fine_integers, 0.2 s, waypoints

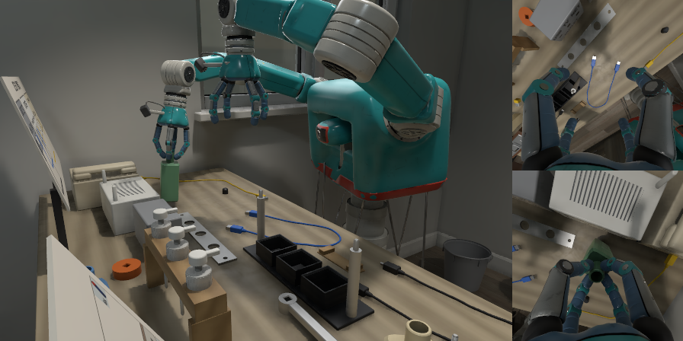R 591 0 146, 16 13 -98, -11 -98 -15, 17, tips 0 -16 123, 15 0 123, 0 14 123, -16 0 123. L 431 195 265, 1 -1 -100, 34 -94 1, 103, tips 0 59 124, 58 0 123, 0 -58 123, -58 0 123. Base. Camera 551 941 351, -20 -94 -27, -98 21 -1
59120,26,14631,-29880,1873,-2355,1732,0,-1644,12307,1475,0,12329,0,1428,12333,-1551,0,12342,43075,19530,26454,30843,5342,194,10301,0,5851,12350,5791,0,12349,0,-5790,12349,-5789,0,12350,0,0,0

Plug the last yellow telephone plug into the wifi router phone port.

60016,-2345,14870,-29885,1875,-2343,125,0,-680,11918,-25,0,11529,0,128,11533,-132,0,11628,42277,17663,24810,29843,9453,392,8910,0,5351,12350,4691,0,12349,0,-4690,12349,-4689,0,12350,4,1,-2
